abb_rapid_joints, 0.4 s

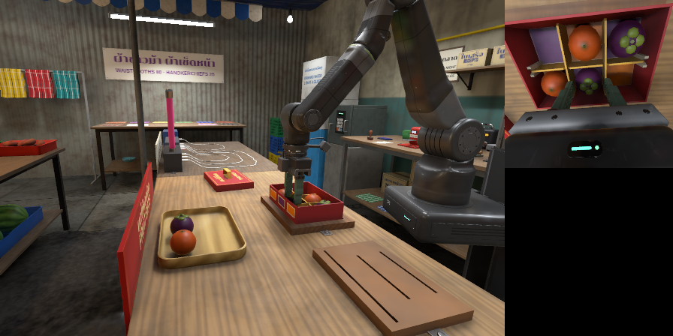R joints -17 40 99 0 40 -3, 501 66 55, 0 0 -100, -34 94 0, 54. Torso joints 444. Base. Camera 569 815 316, 6 -97 -24, -100 -7 1
MoveAbsJ [-16.9,40.4,98.7,0.2,40.5,-3.3], vmax, fine, tool0;
g_MoveTo 54.0;
Set_torso [444.3];
Set_base [0.0,0.0,0.0];

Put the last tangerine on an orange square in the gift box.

MoveAbsJ [-16.8,39.6,98.5,0.2,41.5,-3.3], vmax, fine, tool0;
Set_base [-0.1,0.1,0.0];
